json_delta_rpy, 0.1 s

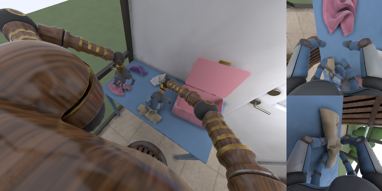R 440 202 830, -78 0 -63, -44 71 55, 64, tips 0 -42 179, 41 0 179, 0 41 179, -42 0 179. L 450 490 969, 0 0 -100, 70 71 0, 80, tips 0 50 179, 49 0 179, 0 -50 178, -50 0 179. Base. Head 35 58. Camera 93 45 1684, 43 30 -85, 57 -82 0

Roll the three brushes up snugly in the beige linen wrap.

{"right": {"position": {"x": 2.3, "y": 0.0, "z": 1.9}, "rotation": {"roll": -0.1, "pitch": -0.7, "yaw": 0.0}}}
